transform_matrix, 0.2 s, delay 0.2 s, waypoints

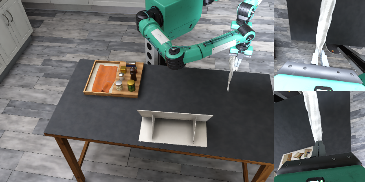R 602 2 318, 1 0 -100, 77 64 0, 2. L 453 175 316, 0 0 -100, -76 -65 -1, 9. Base. Camera 1254 -1044 1363, -58 34 -74, 56 82 -6
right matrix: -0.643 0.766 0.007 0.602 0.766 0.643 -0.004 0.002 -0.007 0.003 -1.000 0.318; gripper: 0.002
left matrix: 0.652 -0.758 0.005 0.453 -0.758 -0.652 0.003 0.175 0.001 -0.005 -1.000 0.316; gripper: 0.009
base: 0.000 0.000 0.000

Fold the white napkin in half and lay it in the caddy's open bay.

right matrix: -0.650 0.760 0.006 0.603 0.759 0.651 -0.010 0.002 -0.012 -0.002 -1.000 0.398; gripper: 0.001
left matrix: 0.649 -0.761 -0.001 0.452 -0.761 -0.649 -0.002 0.175 0.001 0.001 -1.000 0.397; gripper: 0.005
base: 0.000 0.001 0.001
